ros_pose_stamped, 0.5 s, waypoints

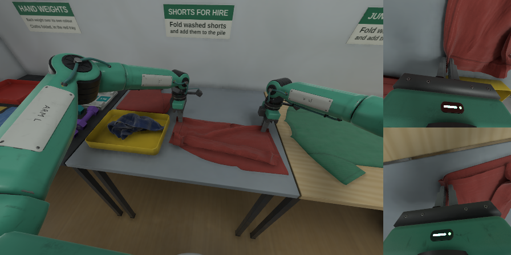R 726 -246 822, -7 0 -100, -100 -2 7, 8. L 735 158 824, -7 -1 -100, -100 -2 7, 7. Base. Head 9 43. Camera 139 12 1342, 72 11 -69, 15 -99 0
right_pose: {position: {x: 0.7260, y: -0.2459, z: 0.8222}, orientation: {x: 0.714, y: -0.699, z: -0.027, w: 0.023}}
right_gripper: {position: 0.0084}
left_pose: {position: {x: 0.7351, y: 0.1581, z: 0.8238}, orientation: {x: 0.713, y: -0.701, z: -0.022, w: 0.027}}
left_gripper: {position: 0.0070}
base: {forward: 0.0000, left: 0.0000, turn_left: 0.000}
head: {pan: 0.149, tilt: 0.753}

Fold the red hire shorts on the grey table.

right_pose: {position: {x: 0.7297, y: -0.2476, z: 0.8777}, orientation: {x: 0.714, y: -0.699, z: -0.024, w: 0.020}}
right_gripper: {position: 0.0082}
left_pose: {position: {x: 0.7378, y: 0.1595, z: 0.8799}, orientation: {x: 0.715, y: -0.699, z: -0.017, w: 0.018}}
left_gripper: {position: 0.0077}
base: {forward: -0.0002, left: 0.0000, turn_left: 0.000}
